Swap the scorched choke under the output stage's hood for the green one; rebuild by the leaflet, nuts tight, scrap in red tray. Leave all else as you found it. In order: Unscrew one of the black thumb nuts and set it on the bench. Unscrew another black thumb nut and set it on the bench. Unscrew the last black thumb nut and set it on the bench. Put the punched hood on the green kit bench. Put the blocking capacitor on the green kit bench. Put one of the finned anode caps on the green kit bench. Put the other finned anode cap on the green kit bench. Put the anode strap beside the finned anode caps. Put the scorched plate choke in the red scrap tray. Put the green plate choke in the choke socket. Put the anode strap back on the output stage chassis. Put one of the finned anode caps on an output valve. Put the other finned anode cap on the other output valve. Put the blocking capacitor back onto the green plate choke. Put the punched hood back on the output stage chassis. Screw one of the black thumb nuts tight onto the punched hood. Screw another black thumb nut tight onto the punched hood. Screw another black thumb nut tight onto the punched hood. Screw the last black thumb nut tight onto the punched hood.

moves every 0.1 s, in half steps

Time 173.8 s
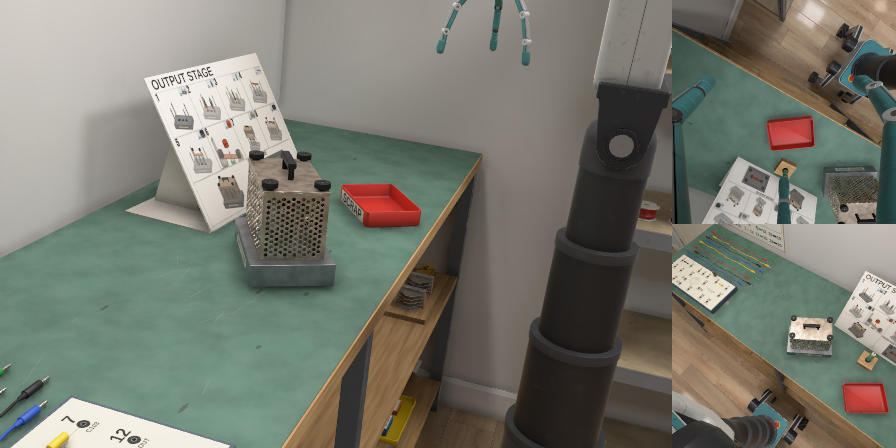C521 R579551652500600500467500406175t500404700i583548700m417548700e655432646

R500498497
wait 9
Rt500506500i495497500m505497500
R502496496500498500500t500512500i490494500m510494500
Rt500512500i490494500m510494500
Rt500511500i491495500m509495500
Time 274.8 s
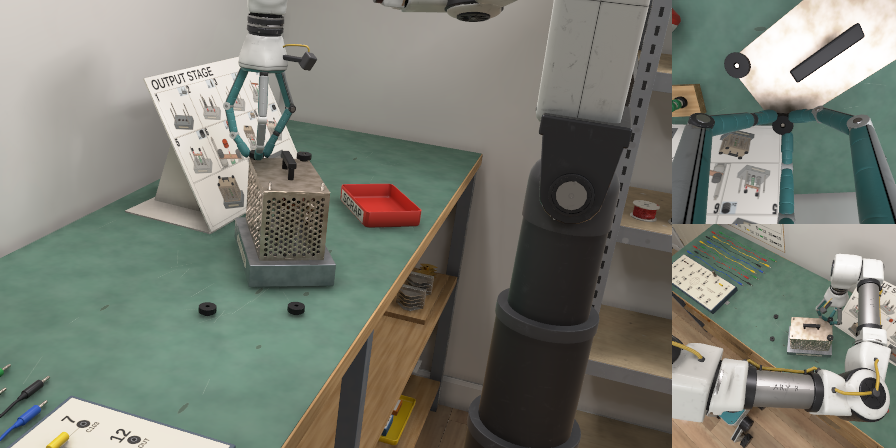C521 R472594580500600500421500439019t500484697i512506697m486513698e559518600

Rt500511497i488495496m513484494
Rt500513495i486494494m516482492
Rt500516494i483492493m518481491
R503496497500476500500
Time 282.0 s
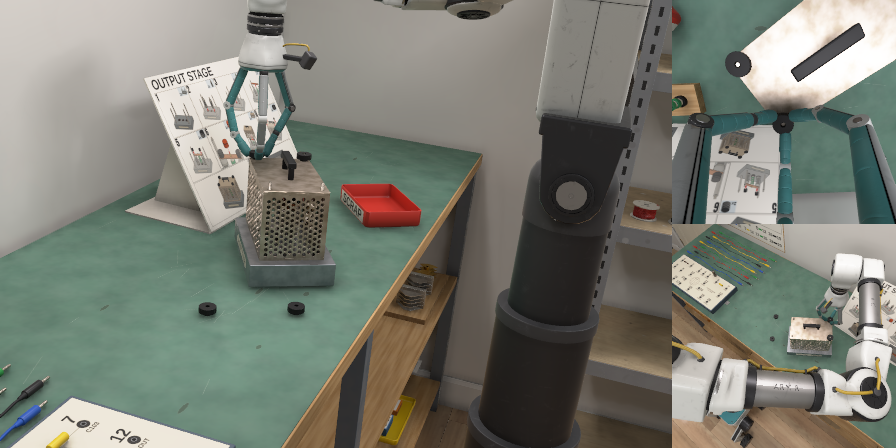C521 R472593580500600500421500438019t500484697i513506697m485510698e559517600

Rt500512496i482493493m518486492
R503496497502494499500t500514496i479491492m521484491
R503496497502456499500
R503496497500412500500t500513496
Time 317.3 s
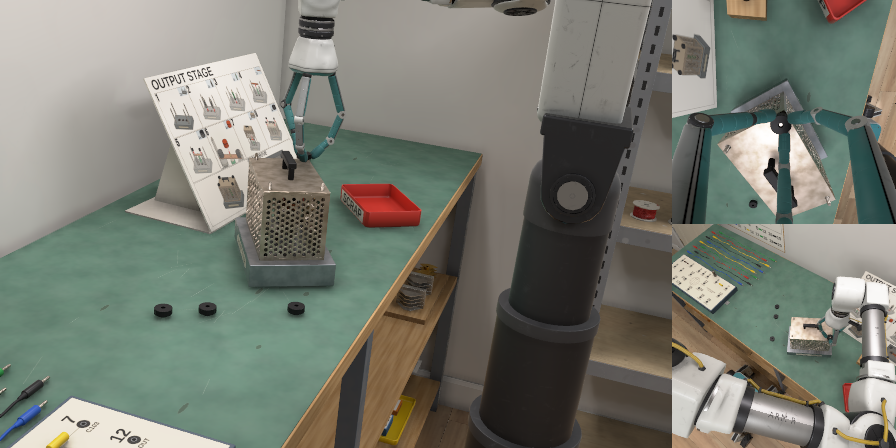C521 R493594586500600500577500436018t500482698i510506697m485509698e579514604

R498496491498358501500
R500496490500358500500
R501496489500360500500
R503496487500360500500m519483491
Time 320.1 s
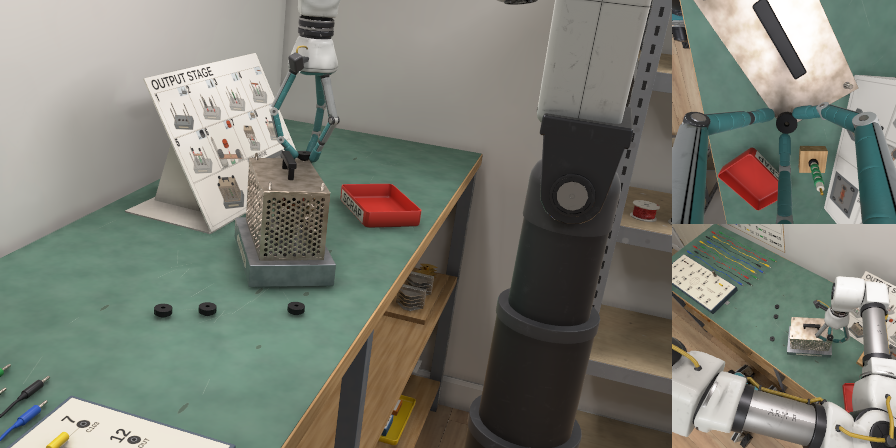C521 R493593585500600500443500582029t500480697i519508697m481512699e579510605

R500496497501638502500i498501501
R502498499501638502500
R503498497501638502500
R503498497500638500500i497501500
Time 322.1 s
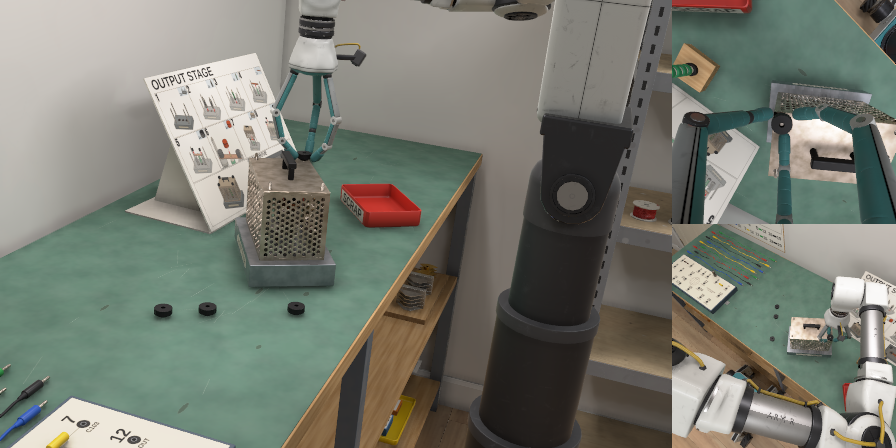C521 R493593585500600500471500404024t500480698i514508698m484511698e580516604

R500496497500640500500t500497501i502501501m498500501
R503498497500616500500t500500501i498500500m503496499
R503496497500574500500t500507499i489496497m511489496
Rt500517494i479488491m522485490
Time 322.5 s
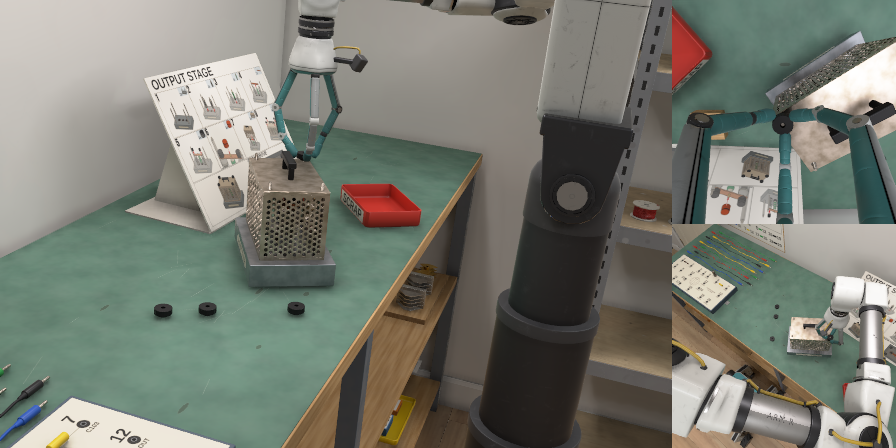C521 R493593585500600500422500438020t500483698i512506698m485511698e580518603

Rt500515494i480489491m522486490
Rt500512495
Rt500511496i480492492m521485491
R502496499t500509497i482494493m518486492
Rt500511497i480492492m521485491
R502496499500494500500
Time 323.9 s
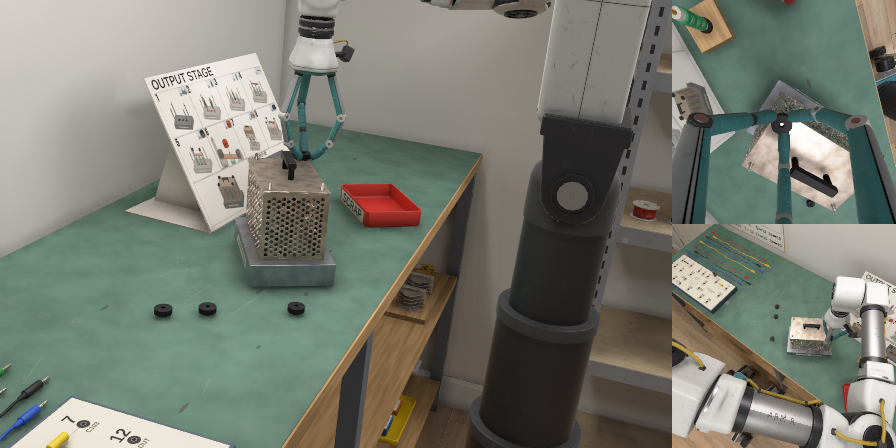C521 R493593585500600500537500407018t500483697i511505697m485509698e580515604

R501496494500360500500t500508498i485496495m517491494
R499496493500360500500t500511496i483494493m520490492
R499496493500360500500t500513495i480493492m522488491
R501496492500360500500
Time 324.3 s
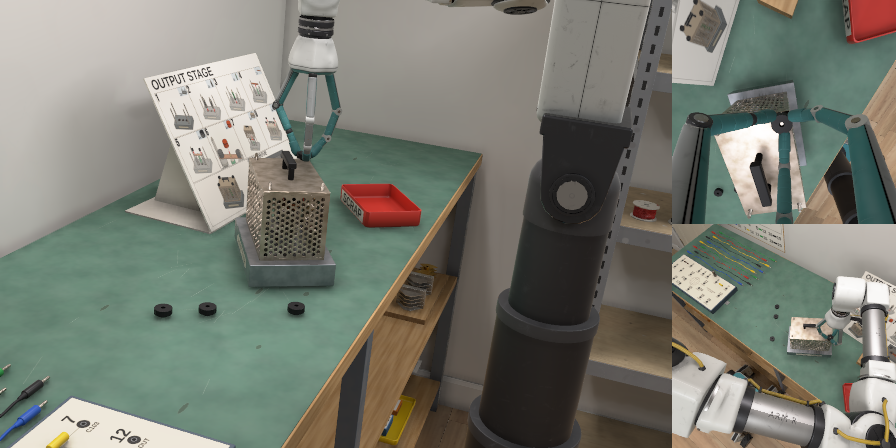C521 R493593586500600500593500463019t500483697i512505697m485509698e579513604

R501496492500362500500m521488491
R502496490500362500500
R502496490499360498500
R504496489499360498500
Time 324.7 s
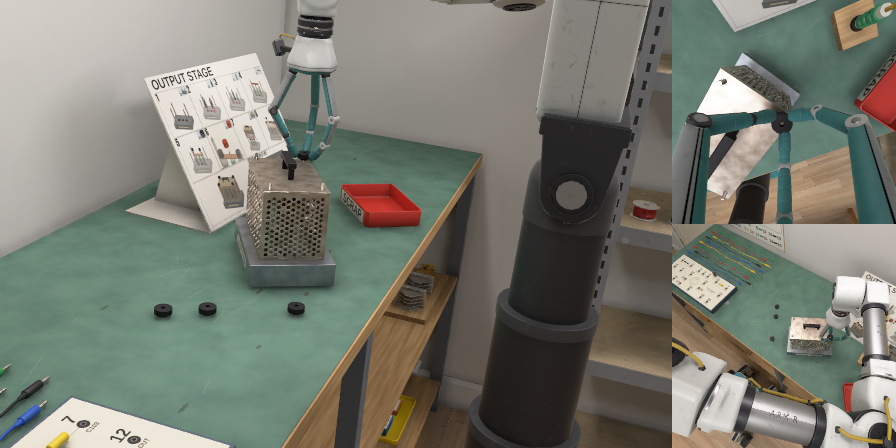C521 R492593586500600501591500541018t500483697i512505697m486509698e579512605

R504496489499360498500
R507496489500360500500
R507496489500360500500i478493491
R508496491499360498500
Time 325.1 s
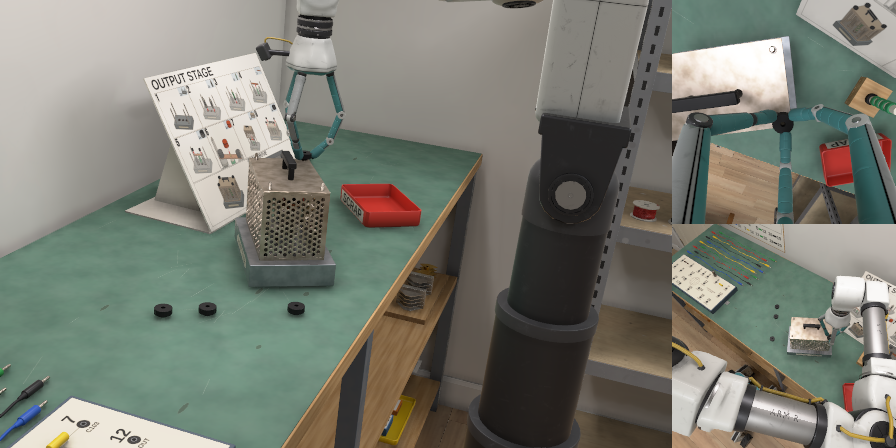C521 R492593585499600501533500595019t500484696i513505697m487510698e579511605

R508496491499360498500
R509496492499362498500
R508496494500362497500
R509496495500362497500t500510497i476493490m519485491
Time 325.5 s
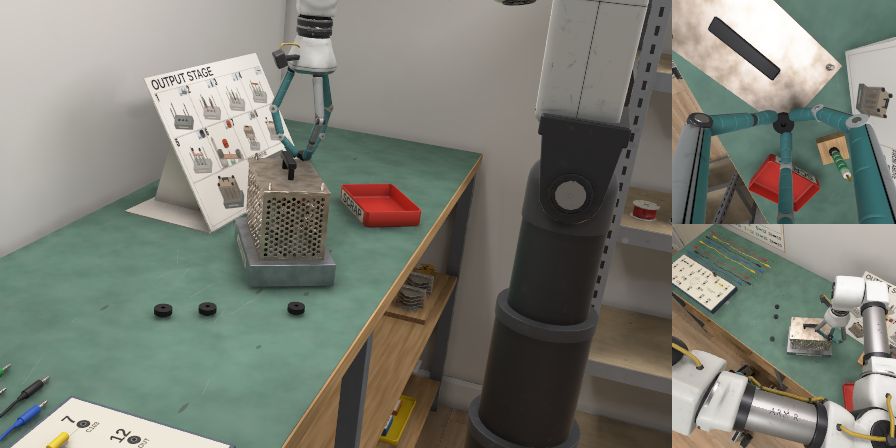C521 R492593585499600500454499589018t500485696i513505697m487511698e579510605

R509496495500360497500
R507496497499368498500t500508498i482495493m515488494
R509496498500404500500t500503499i494498498m506496498
R509496498500446500500t500499500i501499500m501501500
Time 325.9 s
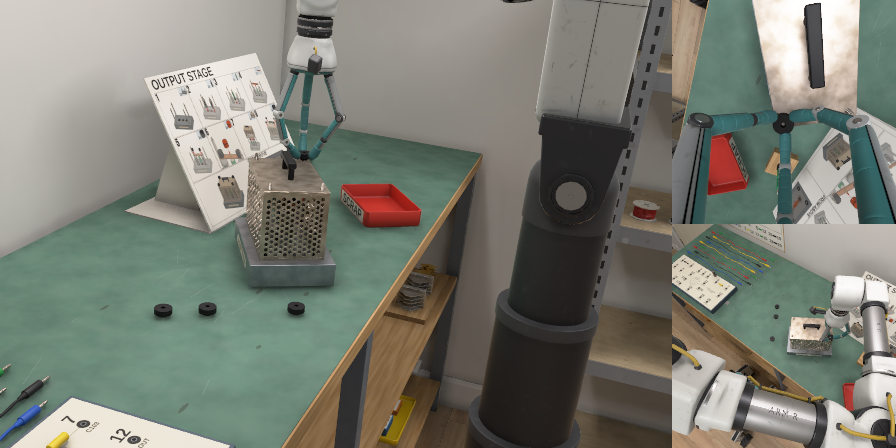C521 R492593585499600500408499540020t500484697i513507698m485511698e579509606

Rt500498500i502500500m500501500
R504498499t500498500i502499500m499501500
Rt500497500i501499500
Ri501500500m498501500
Rt500499500
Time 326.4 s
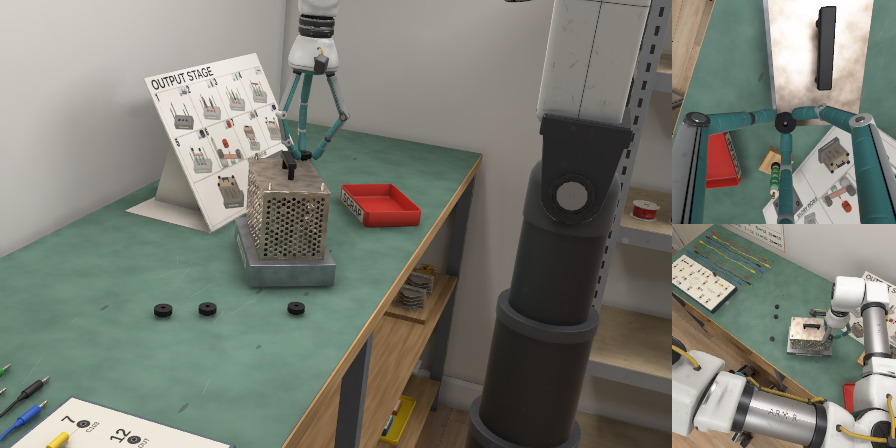C521 R493593585500600500406500535027t500481697i517508698m484513698e579509606

Ri501500499
R502498496500524500500
R502498496500568500500
R502498496500608500500m500500499e503500500
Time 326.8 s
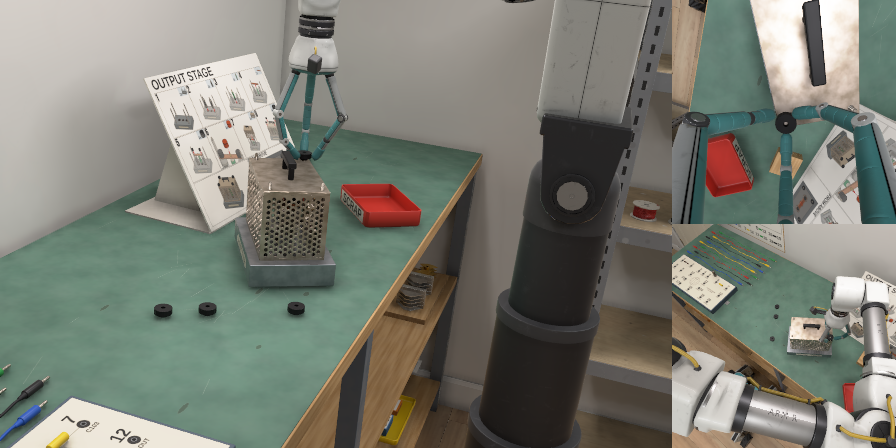C521 R493593585500600500416500554028t500481697i518508697m483514699e579509606

R502496496500630500500
R500496497500636500500
R502496499500638500500i498500500
R502498499500638500500
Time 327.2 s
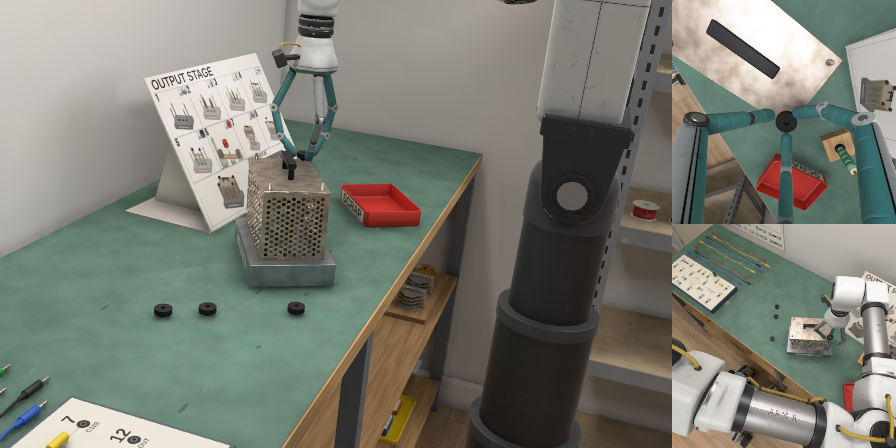C521 R493593585500600500479500598028t500481697i519507698m483513698e579509605

R502498496500640500500
R502498496500640500500i497501500
R502498496500640500500
R503498497500638500500i497501500
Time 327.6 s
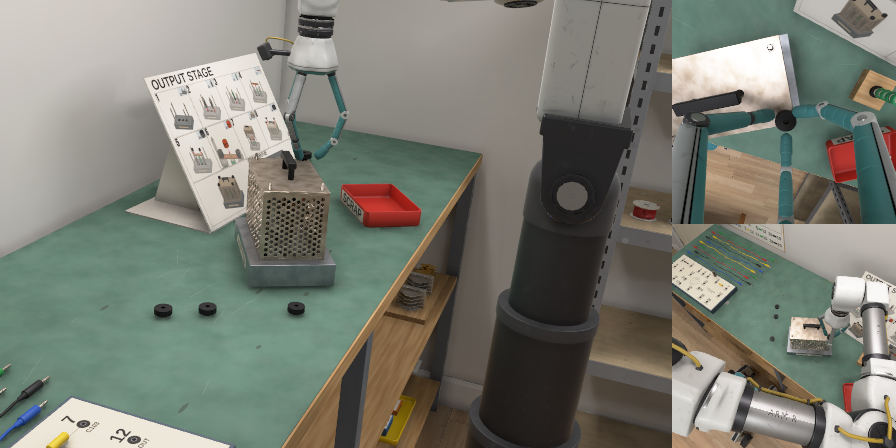C521 R493593585500600500557500582028t500481697i519507698m483513698e579511605

R503496497502638499500i496501500
R503496497502638499500
R502496496503638500500i497500499
R500498497501640502500t500501500
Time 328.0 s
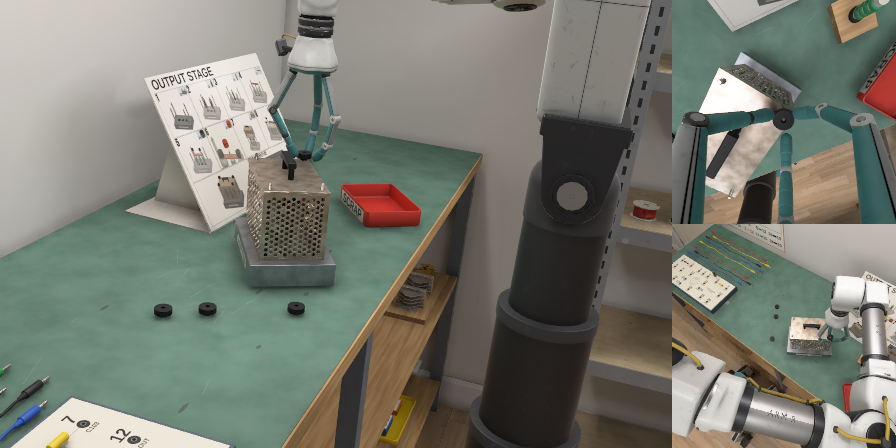C521 R493593585500600500599500516028t500480697i517508698m483514698e579512605

R500498497501640502500i497500499e506500501
R502498499500640500500t500502499
R502496499500638500500
R503498497500638500500t500503499i498499499
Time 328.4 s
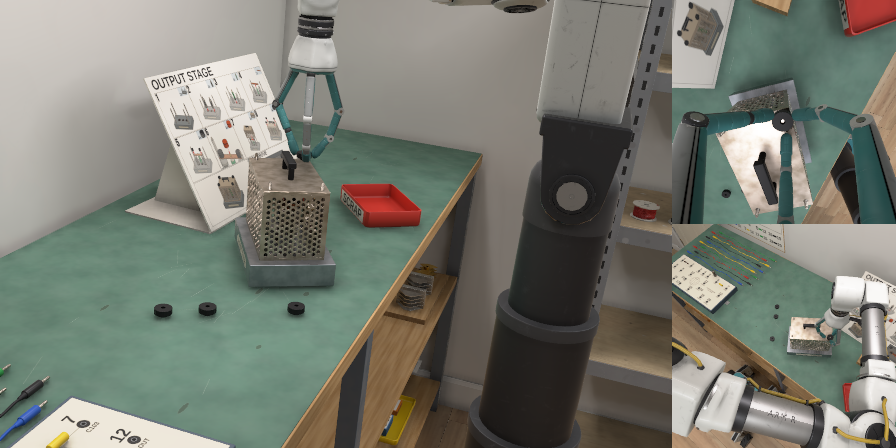C521 R493593585500600500580500440027t500480697i515509698m483514698e579513605

R503498497500638500500i501499500
R502498496500640500500
R502496496500640500500
R502498496500640500500t500494503i502503502m496499502
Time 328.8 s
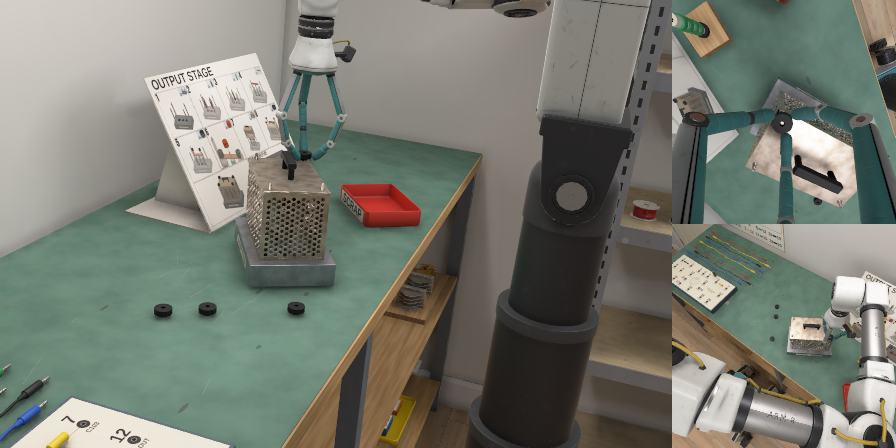C521 R493593585500600500511500401026t500481696i516508698m483513698e580515604

R502496496500638500500t500499502i496499500m503495500
R502498496500638500500t500507499i486493496m513490496
R500498497500638500500t500519494i477487491m524485491
R502498499500616500500t500513496i484491494m517489494
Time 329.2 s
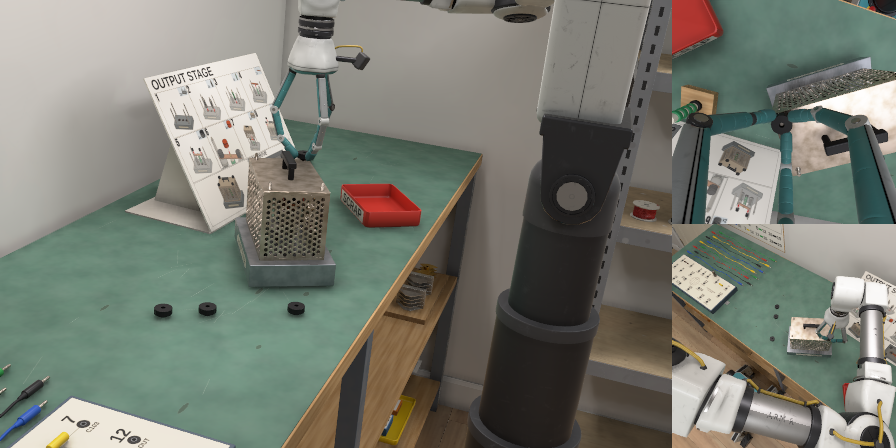C521 R493593584500600500436500423019t500483697i511505697m487512698e580517603

R502496499500574500500t500513496i482492493m517485493
R503496500502534499500t500514495i479491491m518482491
R503496500502512499500t500513496m518481491
Ri479491491
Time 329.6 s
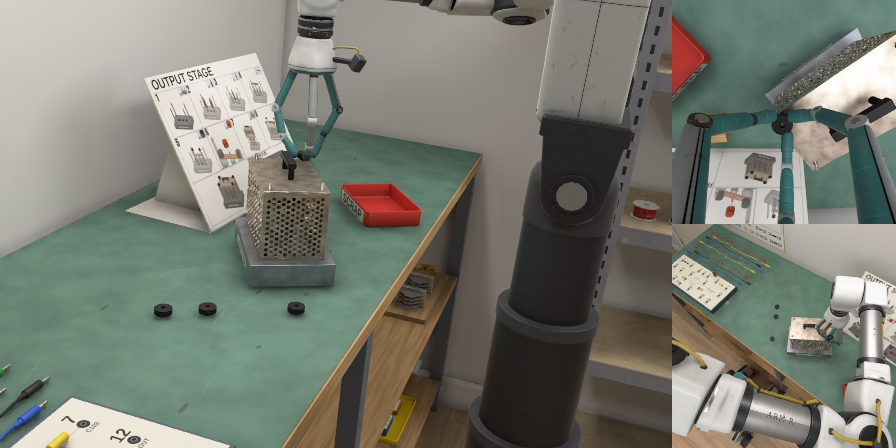C521 R493593584500600500420500440018t500484697i511505697m487512698e580518603

hold
Ri478492491m518480491
hold
R503496500500492500500
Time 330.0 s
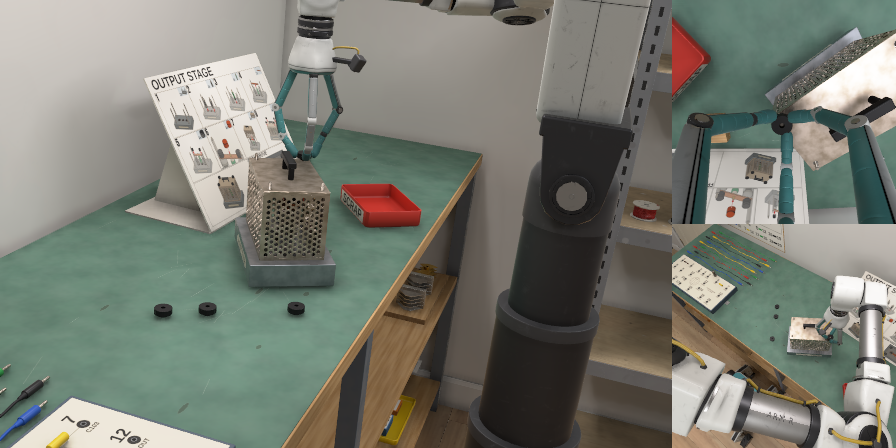C521 R493593584500600500420500440018t500484697i510506697m487512698e580518603

R503496500500454500500
R503496500500410500500
R503496500501378502500
R501496502501364502500
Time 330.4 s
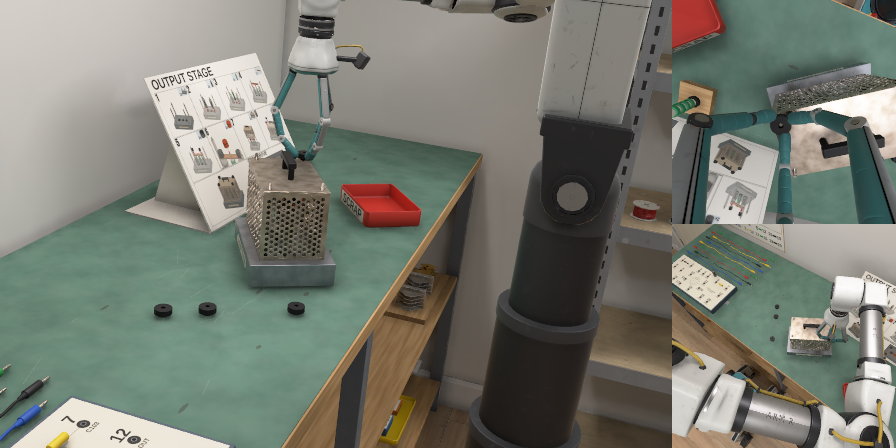C521 R493593584500600500457500410018t500483697i509506697m485510698e580517603

R501496502500360500500i481491492
R498496501500358500500
R497496500500358500500
R497496497501358502500
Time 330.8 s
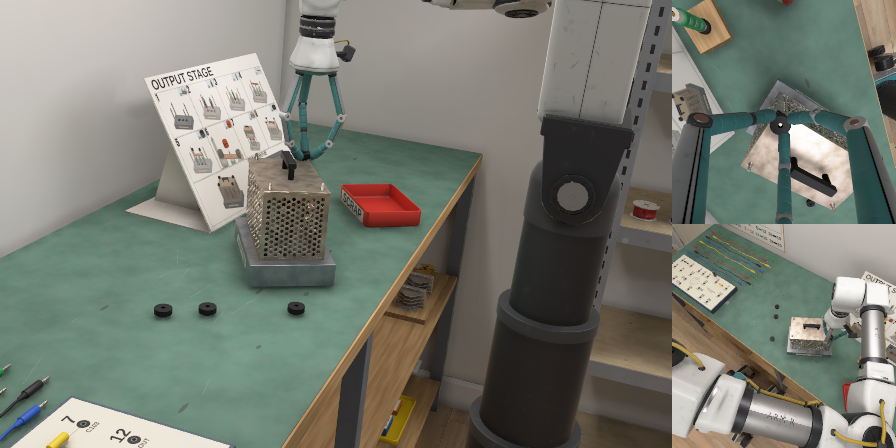C521 R494593585500600500536500407018t500482698i509506697m485509698e580515604

R496496495501358502500
R498496494500358500500
R497496493500358500500
R498496491500358500500t500515495i482492492m521484490
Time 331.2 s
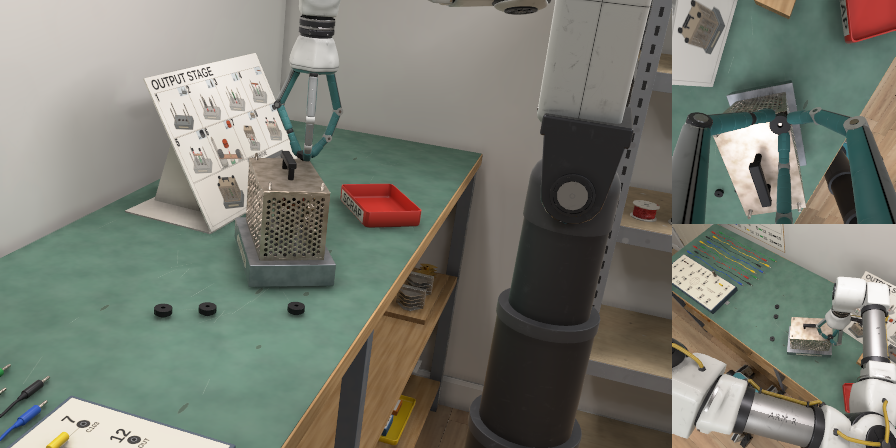C521 R493593586500600500592500462018t500482698i509505697m485509698e580513604

R498496488500358500500
R500496487500358500500
R500496487499358498500
R502496486499358498500
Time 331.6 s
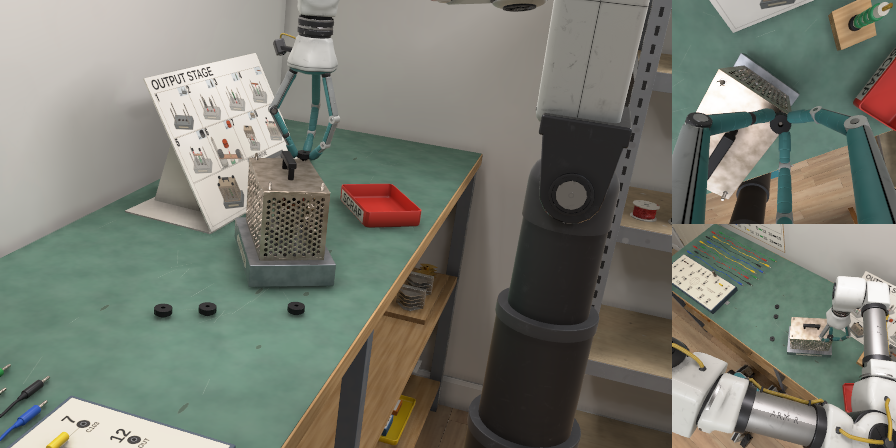C521 R493593586500600501592500540018t500481698i510505697m486509698e579512605

R504496486499358498500t500516495m518484491
R506496488497358500500
R506496488499358498500i480489491
R507496489499358498500
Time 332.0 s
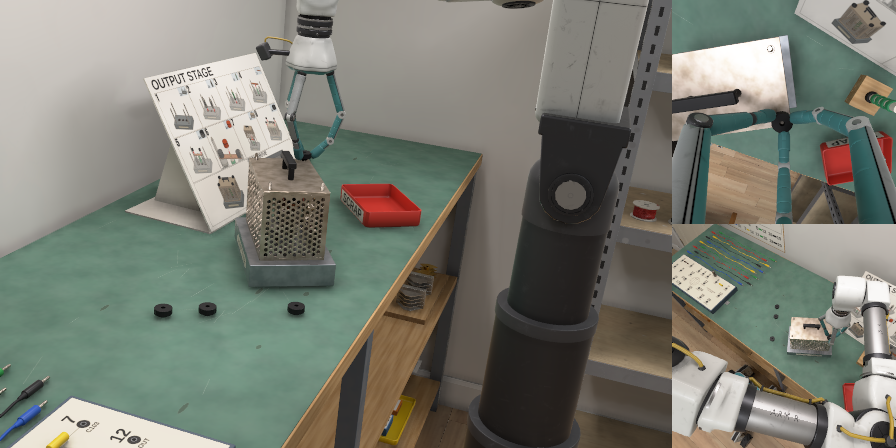C521 R492593586500600501534500594019t500483697i511508697m486508697e579511605

R507496489499358498500i479487491m518486492
R508496491499358498500
R508496491499358498500t500514495i479486490m519486491
R509496492499358498500
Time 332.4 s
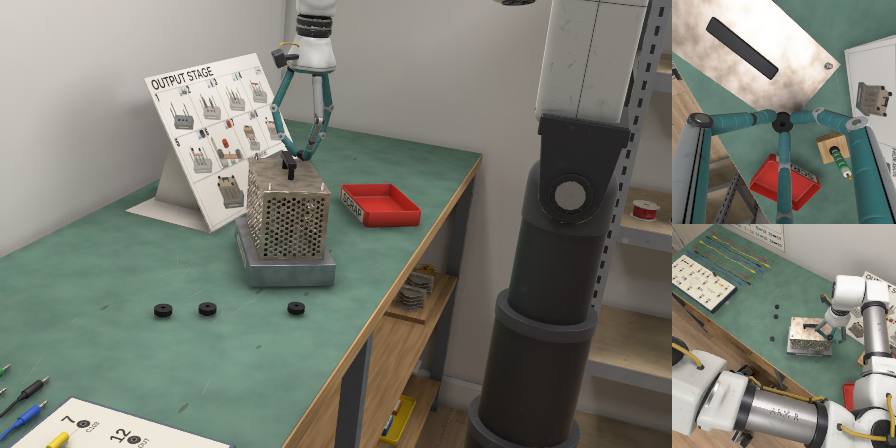C521 R492593585500600500455499589019t500483697i511508698m486509698e578510605

R511496494499358498500
R511496494499366498500t500510497i484488493m515489494
R509496495502402499500t500503499i495496498m505496498
R510496497502444499500t500499500i501500500m499500500
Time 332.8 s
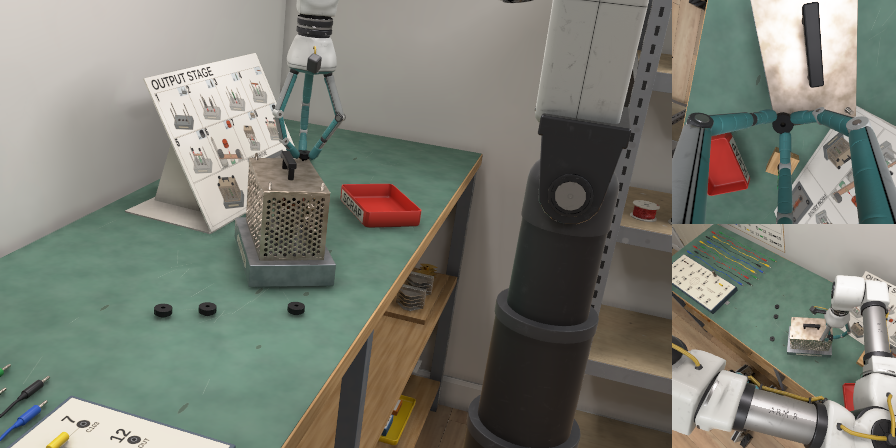C521 R492593585499600500409499541020t500483697i511509698m485511698e579509606

R509498498t500498500i501500500
R506498498t500497500i501500500m499500500
Rt500497500i501499499m498500499
Rt500497500i502499499m497500499
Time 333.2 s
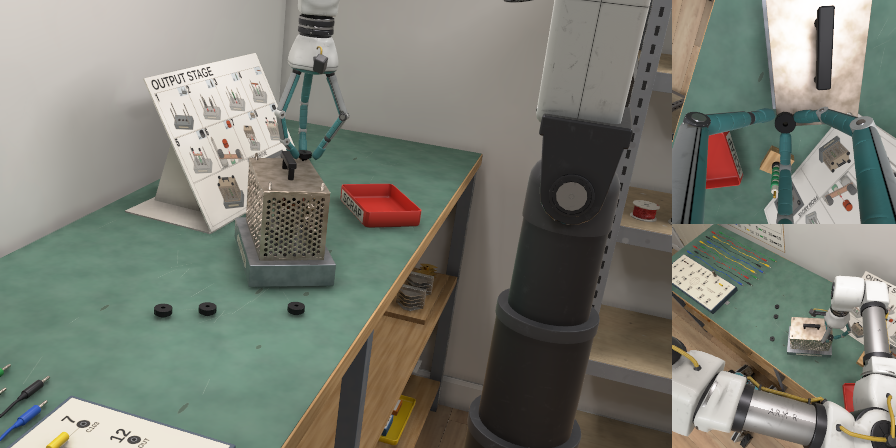C521 R493593585500600500407500536026t500480697i514512698m483512698e579509606

Rt500499500
Rm499500500
R502498496500522500500i501498500e501492502
R502498496500566500500i500498500
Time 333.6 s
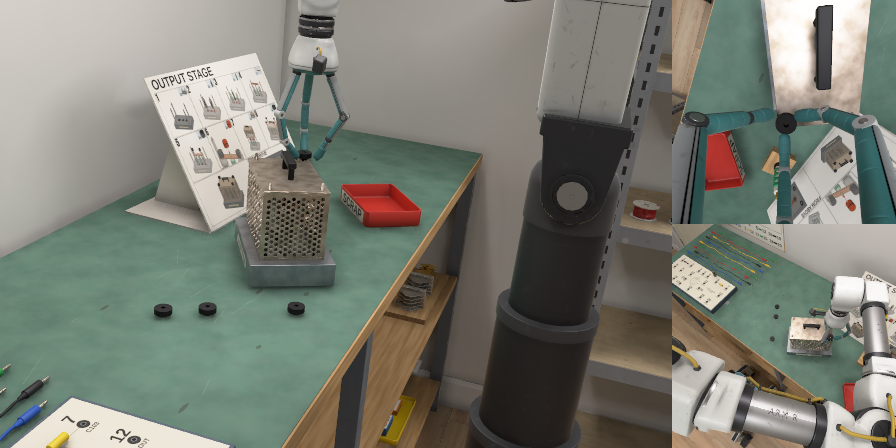C521 R493593585500600500409500542029t500479697i516511698m482512697e579509606

R500496497500606500500i500498500
R502496499500630500500
R502496499500636500500i499500500
R502498499501638502500i498500500
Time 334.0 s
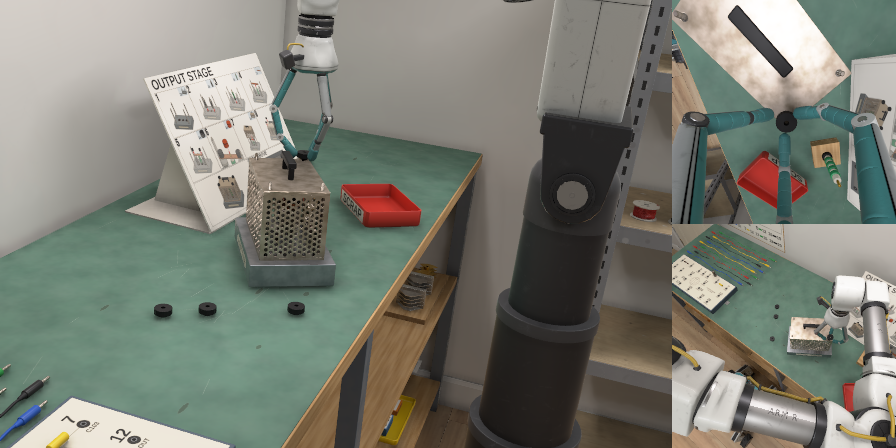C521 R493593585500600500460500592029t500479697i518509698m482512698e579509606

R503498497501638502500
R502498496501640502500i496501499
R502496496500640500500
R502498496500640500500i495501499
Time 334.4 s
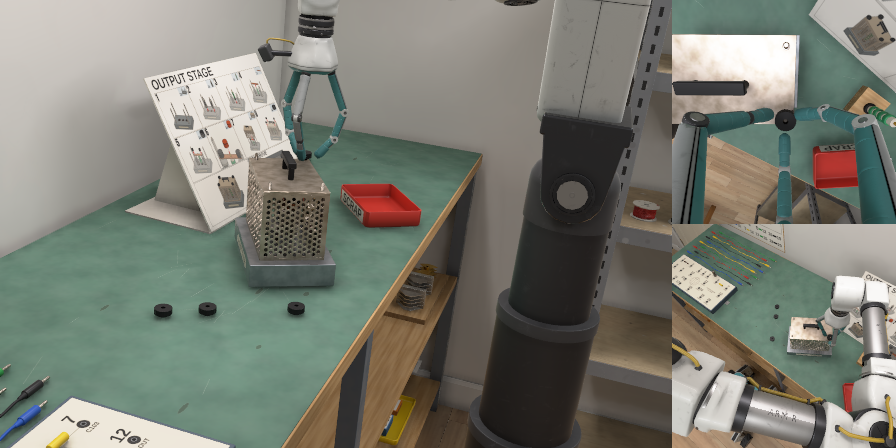C521 R493593585500600500539500592029t500479697i516511698m482512698e579510605

R502498496500638500500
R502498496500638500500
R502496496500638500500i496500499
R502496496501640502500i496499499
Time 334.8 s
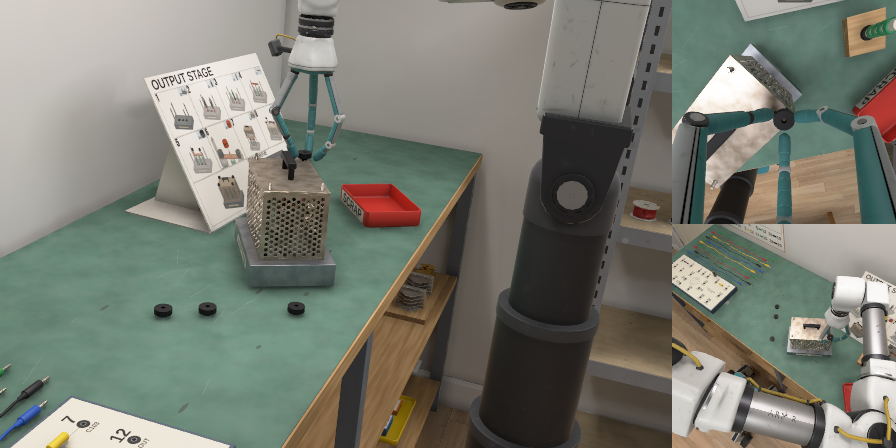C521 R493593585500600500593500536028t500479697i514512698m482512698e579512605

R502496496501640502500
R500496497501640502500i498499500
R502498499500638500500
R502498499500638500500t500501500i501499500
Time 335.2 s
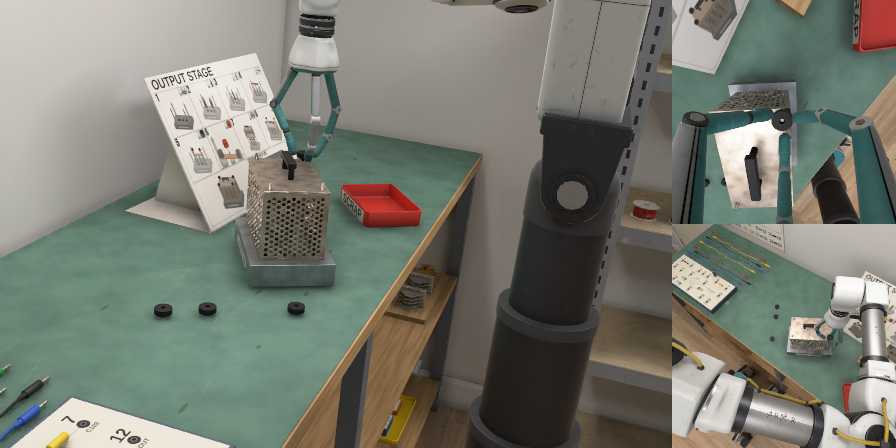C521 R493593585500600500590500457027t500479697i512511698m482512698e580513604

R502498499500638500500i502500500
R502498496500640500500i503500500e502504499
R502498496500640500500
R502496496500638500500
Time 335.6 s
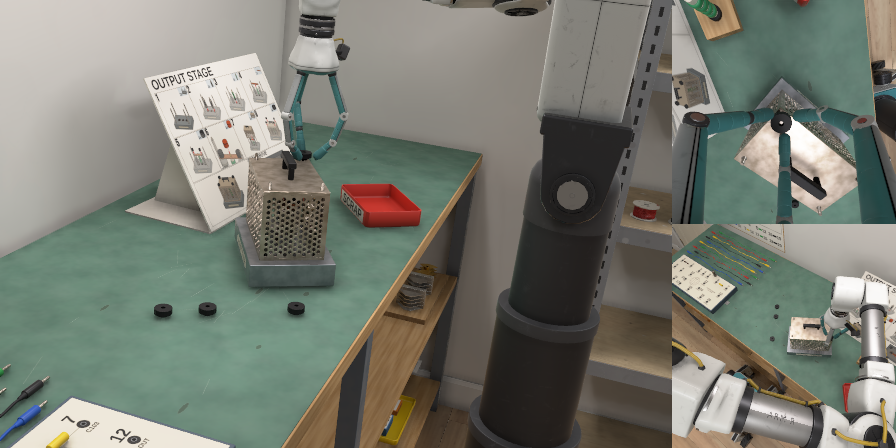C521 R493593585500600500531500405028t500479697i515511698m482512698e580514604

R500496497500638500500t500495502i504500502m496501502
R500496497500638500500t500501501i497496500m503497500
R500498497500640500500t500509498i488491496m513492496
R500498497500640500500t500519494i477486490m524486491
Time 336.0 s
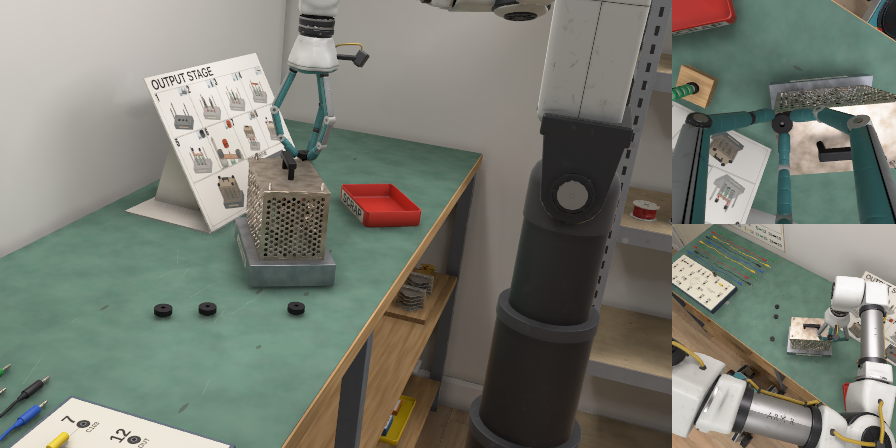C521 R493593585500600500452500412021t500482698i513506697m485510698e580516603

R503498497500616500500t500500502i503502502m496502502
R503496497500574500500t500502501i495499500m503495500
Rt500509497i485493495m513489495
Rt500517493i476487489m524482489
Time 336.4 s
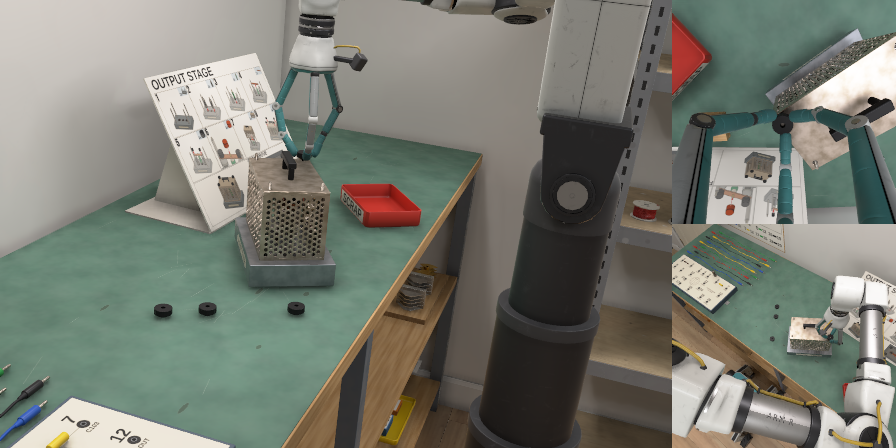C521 R493593584500600500420500439020t500483698i511507698m485511698e580517603

Ri478487490
Rt500515495i479488491
Rm522482490
R503498500
R503498500500492500500i480489491
R503498500500454500500
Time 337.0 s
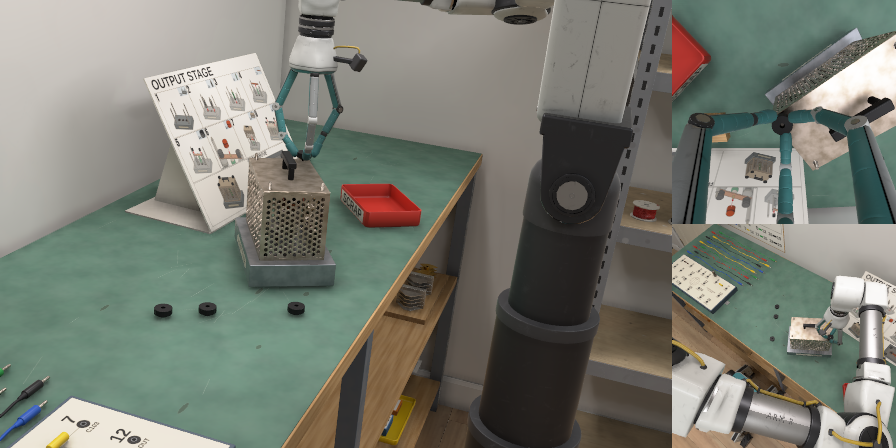C521 R493593584500600500421500439019t500484697i511506698m485511698e580517603

R503498500502412499500
R503496500502378499500
R502496499502364499500
R502496499500360500500
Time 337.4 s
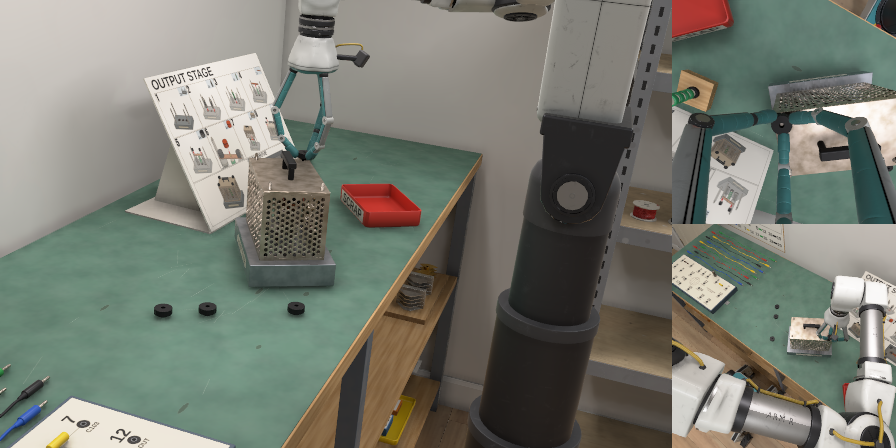C521 R493593585500600500467500405019t500484698i510508697m484509698e580516603

R500498497500360500500
R500498497500360500500i482486492m524486490
R499498496500360500500
R499496496500360500500
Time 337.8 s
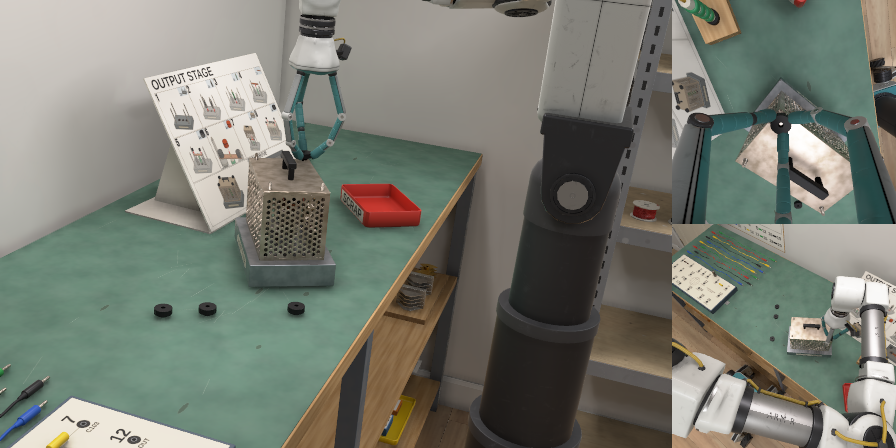C521 R493593585500600500546500411018t500482698i510506698m484508698e580514604

R499496496500360500500
R499498493500360500500
R501498492500360500500
R501498492500360500500
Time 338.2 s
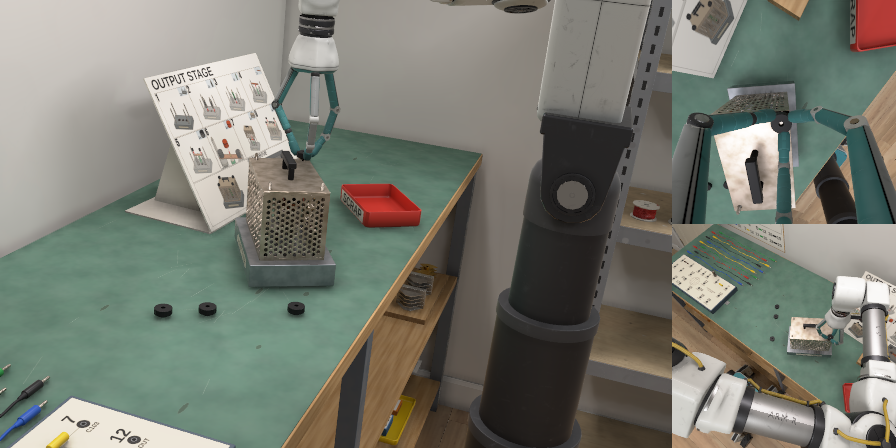C521 R493593586500600501596500473018t500482698i511506698m486508698e580513605

R501498492499360498500i480488491m521487491
R502498490499360498500
R502498490499360498500
R504498489500360500500
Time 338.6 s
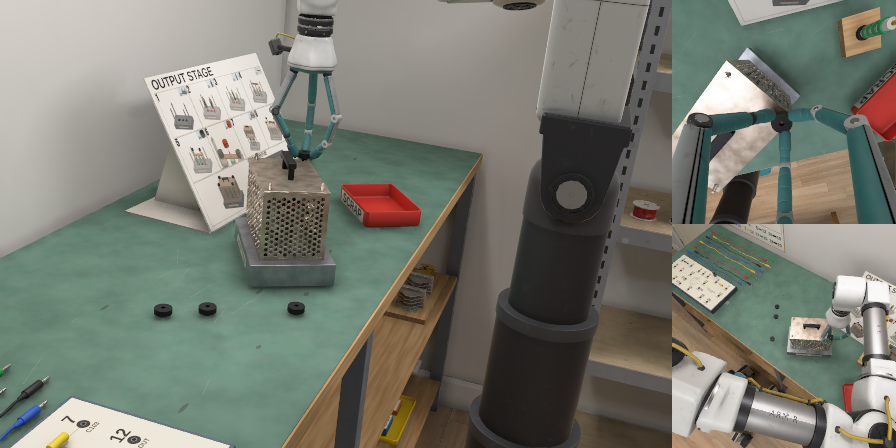C521 R493593586500600501586500551019t500482698i512505698m487509698e579512605

R505498491500360500500i478489490m518485491
R507498489499360498500
R507498489499360498500
R508498491499360498500
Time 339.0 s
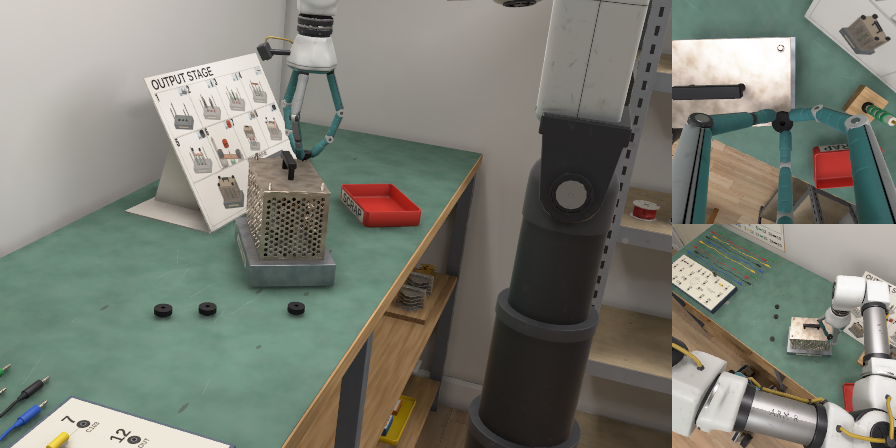C521 R492593586499600501522500598019t500483698i513506698m487510698e579510605

R508498491499360498500
R509498492500360497500i477488489m517483491
R509498492500362497500
R511498494500362497500
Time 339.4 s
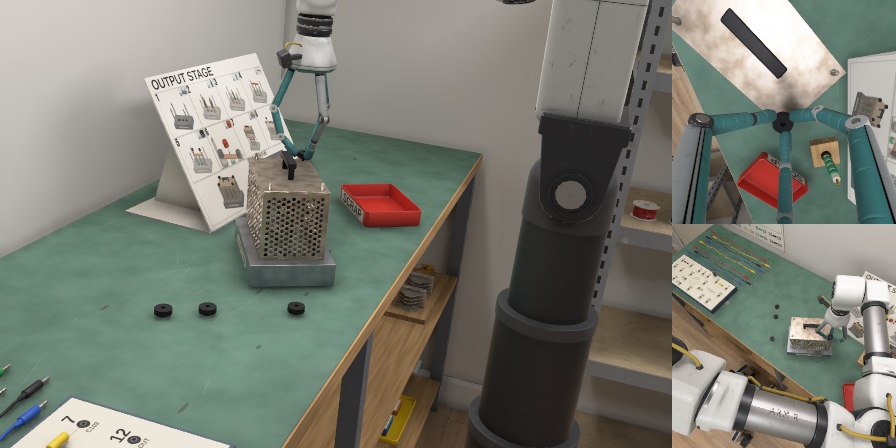C521 R492593585499600500444499583019t500483698i512507698m487510698e579509605

R509498495500368497500
R510494497499404498500t500514495m519482490
R509492498
hold
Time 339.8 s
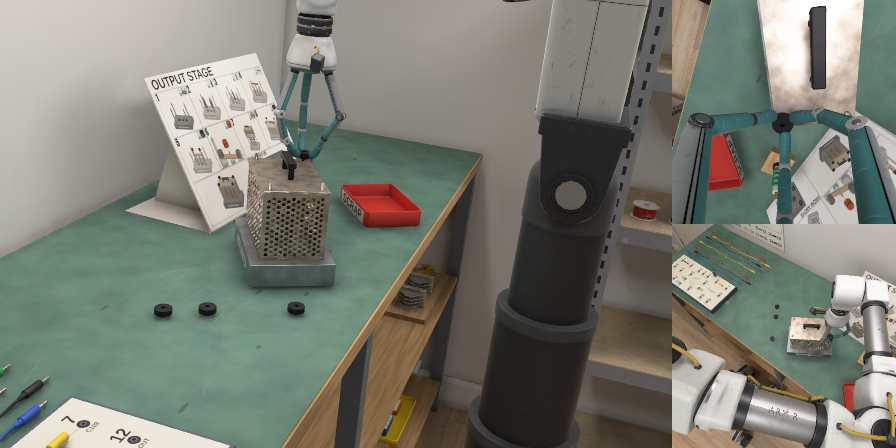C521 R492593585499600500407500537019t500484697i511508698m485510698e579509606

R509492498502496499500i479485490m521482490
hold
hold
hold
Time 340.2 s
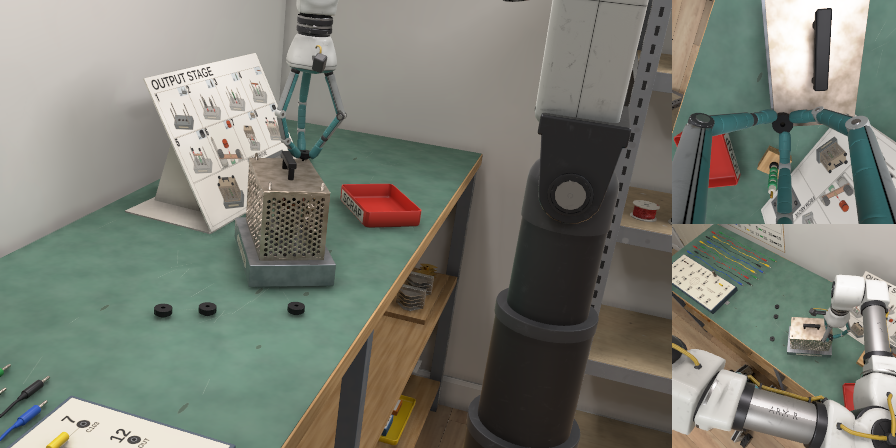C521 R492593585499600500406499534019t500484697i511507698m485510698e579508606

R509496498500504500500t500507498i489492496m511491496
R509498498t500501500i499500500m500500501
Rt500499500i501500500m499500500
R507500499t500498500i501500500m499500500
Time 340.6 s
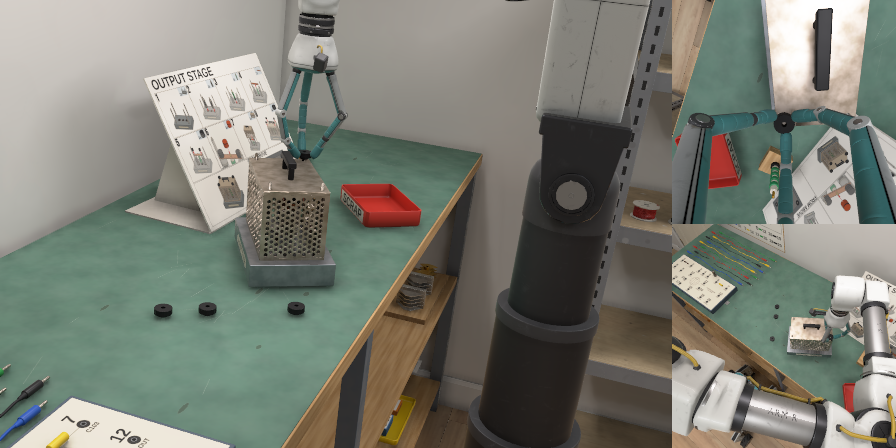C521 R493592585499600500407499536023t500483698i514510699m484512699e579508606

Rt500497500i501500499m498499499
Rt500497500i501500499m497500499
Rt500497500i502500499m496501499
hold
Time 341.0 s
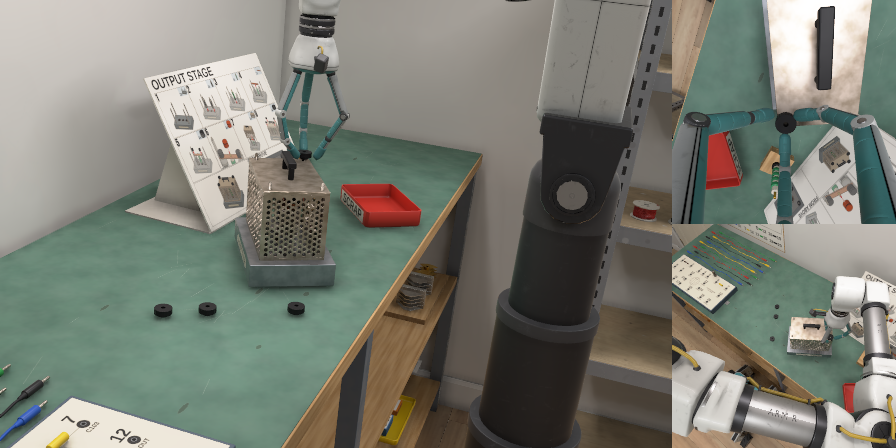C521 R493593585499600500407499536029t500479698i516511698m481513698e579508606

Rm499500500
R502496496502508499500
R502496496502544499500
R502496496500586500500e501496502
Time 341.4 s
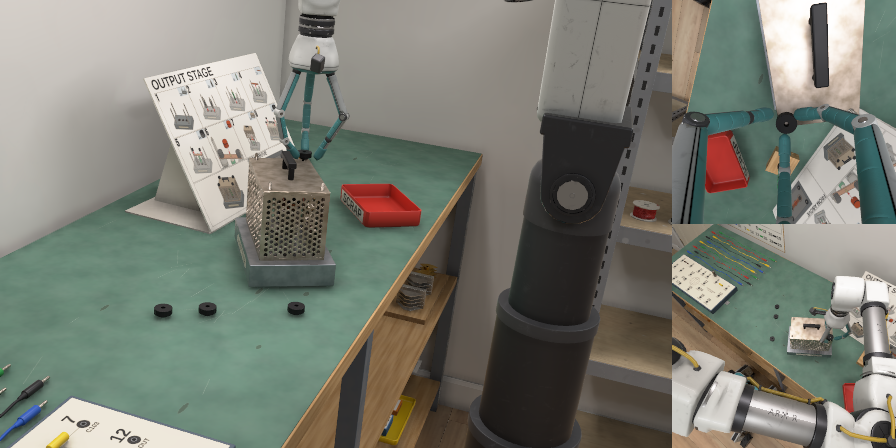C521 R493593585500600500412500548030t500479698i517510698m480512698e579509606

R500498497500618500500
R500498497500632500500i499500500
R500496497500636500500
R502496499501636502500
